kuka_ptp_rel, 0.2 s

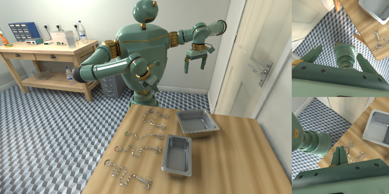R joints 92 43 -73 109 134 -92 -15, 464 -89 179, -11 51 -85, 96 26 3, 1. L joints 124 47 -96 118 145 -112 107, 434 189 227, 0 0 -100, 0 -100 0, 110. Torso joints 252. Camera 1069 -379 585, -77 29 -56, 39 92 -5

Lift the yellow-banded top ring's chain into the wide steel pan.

R: PTP_REL {A1 5.87, A2 -4.44, A3 0.06, A4 -5.04, A5 4.17, A6 -3.25, A7 3.56}
R: GRIP(0.0)
